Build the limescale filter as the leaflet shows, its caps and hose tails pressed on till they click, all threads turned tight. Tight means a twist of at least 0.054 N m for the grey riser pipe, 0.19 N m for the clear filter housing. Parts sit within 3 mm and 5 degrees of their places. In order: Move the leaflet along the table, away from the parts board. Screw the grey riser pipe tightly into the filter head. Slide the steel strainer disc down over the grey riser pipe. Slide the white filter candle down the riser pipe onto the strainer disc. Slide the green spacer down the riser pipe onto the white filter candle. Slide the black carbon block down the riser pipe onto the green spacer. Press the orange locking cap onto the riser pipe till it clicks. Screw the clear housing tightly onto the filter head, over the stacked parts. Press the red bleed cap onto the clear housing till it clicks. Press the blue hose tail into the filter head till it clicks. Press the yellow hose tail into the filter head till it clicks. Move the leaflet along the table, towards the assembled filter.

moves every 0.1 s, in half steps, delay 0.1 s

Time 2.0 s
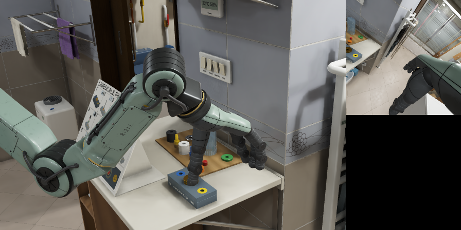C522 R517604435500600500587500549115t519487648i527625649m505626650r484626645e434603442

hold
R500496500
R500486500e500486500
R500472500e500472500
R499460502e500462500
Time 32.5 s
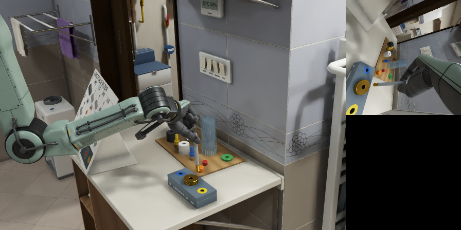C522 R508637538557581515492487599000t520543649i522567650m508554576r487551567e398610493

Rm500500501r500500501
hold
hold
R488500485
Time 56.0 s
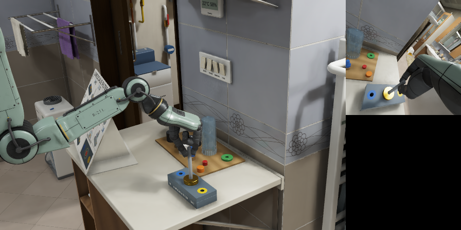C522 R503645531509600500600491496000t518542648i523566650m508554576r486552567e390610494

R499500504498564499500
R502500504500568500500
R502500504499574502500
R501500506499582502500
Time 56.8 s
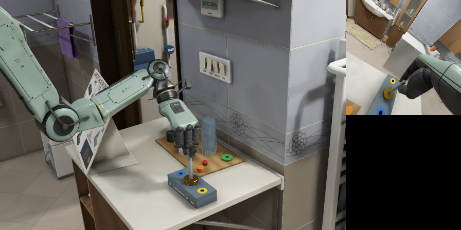C522 R502645531504600492538491408000t518542648i522566650m508554576r486552567e413605512

R503498502
hold
hold
Rt504509498i501492497
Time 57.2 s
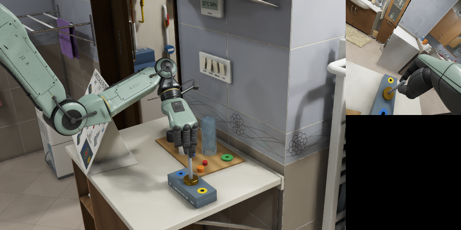C522 R502645531503600491529490405000t518542648i522566650m508554576r486552567e418602515

R505500503500498500500t500501500i500499500
R503500502500496500500t500499500i500501500
R503500502500490500500
R502500501502458501500t501499500i500500499
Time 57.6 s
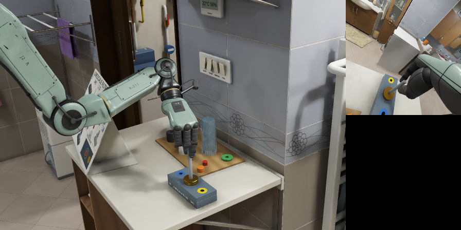C522 R502645532503600491531490405002t517540648i522568651m508554576r486552567e418602515

R500500500502424501500t501499500i500501500
R497500498500412500500t500495500i499504500
R497498498498412499500t501493500i499508500m500499506r500498505
R497500498501418498500t501496500i499506500m500499505r501497508
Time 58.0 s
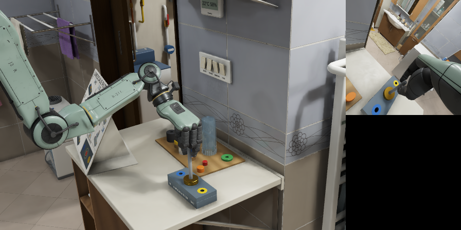C522 R503645532506600494575491435006t518537648i522571650m508554576r486552568e406607506

R500500500501428498500t501499500m500499509r501497508
R500500500501432498500t501502500m500500505r500499506
R500500500501436498500m500501505r500500504
R498500499501440498500m500500503r500500503
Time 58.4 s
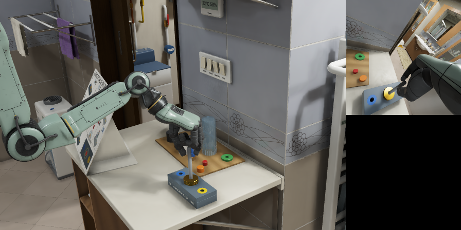C522 R503645532508600498598492483010t519535648i521576650m508553585r486548577e394610496

R498500499503444499500m500500503
R501500498503446499500
R501500498500446500500m500500502
R500502500500446500500
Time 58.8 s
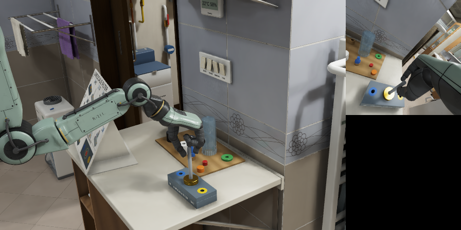C522 R503645532509600502596491525009t519536648i521576650m508553588r487548579e390610494

R500502500502446501500
R501500498502444501500
R501498498500440500500
R503500499500436500500
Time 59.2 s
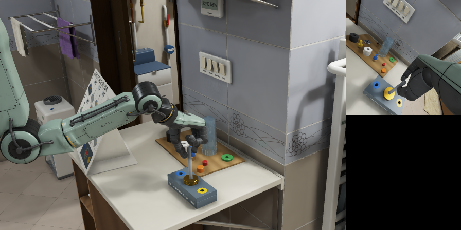C522 R502645532507600506577491563009t519536648i521576650m508553589r487548579e394610494

R503502499502434501500
R501500498501426503500
R501500498499418502500
R503500499499412502500
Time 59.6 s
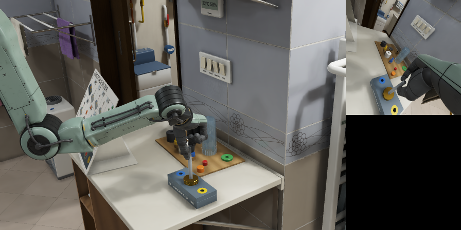C522 R503645532504600509534491594009t519536648i521576650m508553589r487548579e408608493

R502500501499408502500
R502498501501426503500
R502498501501464503500
hold
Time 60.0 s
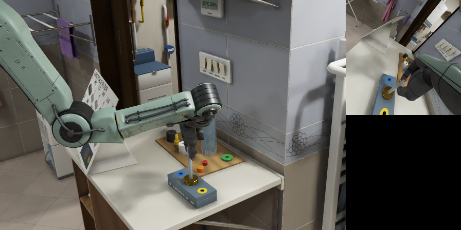C522 R503645532499600510478490597009t519536648i521576650m508553589r487548579e429601494

hold
R497500501499500502500
hold
hold
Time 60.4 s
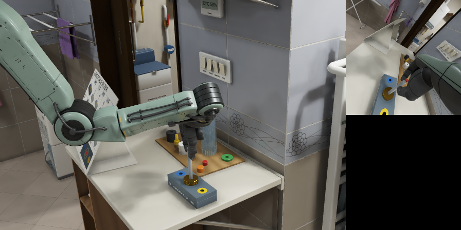C522 R502645532497600509477490597009t519536648i521576650m508553589r487548579e431600494

Rt500502501i500496500
R500498500498502499500t500504501i500494500
R498498499498504499500t500505500i500494500
Rt500506500i501494500
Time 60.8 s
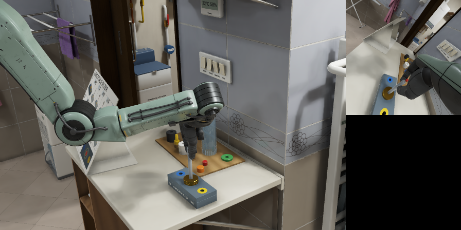C522 R503645532498600509478491597004t519539649i521571651m508553589r487548579e431600494

R500502500500502500500t500506500i501494500
R500502500502504501500t500501499i500497499
Rt501507497i501493497m500500499r500500499
R500502500500508500500t501513495i502487495m500499496r500500496
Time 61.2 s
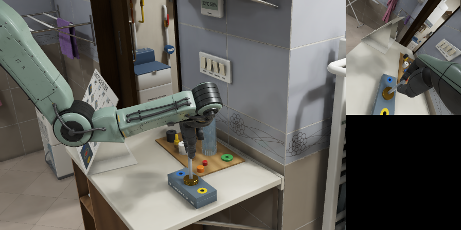C522 R503645532498600509480491598001t519541649i521568651m508553589r487548579e430600494

R500500500498540499500t502517495i503484494
R498500499498572499500m500500496r500500496
R497498501501584498500m500500496r500500497
R497500501501586498500m500500496r500500497
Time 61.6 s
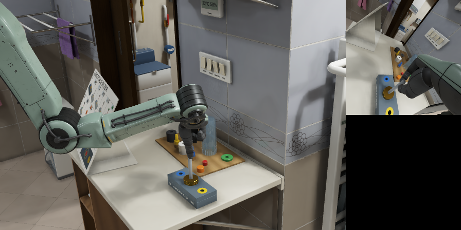C522 R503646532501600508516492598000t519543648i522567650m508552585r487548575e421604493

R499500502501580498500m500500496r500501497
R499500502501572498500
R499500502498568499500t505515495m500500496r500501497
R499500502498564499500
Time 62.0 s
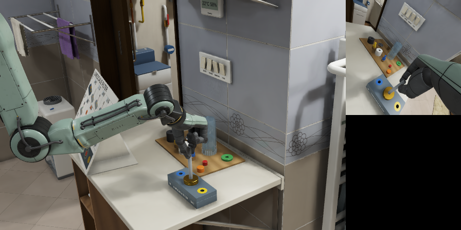C522 R503646532505600507568491573000t517542648i522567650m508552580r487549571e401609494

R501500503499560497500m500501497r500501497
R501500503499556497500
R501498503501554498500
R501498503501554498500t506516495m500501499r500501499
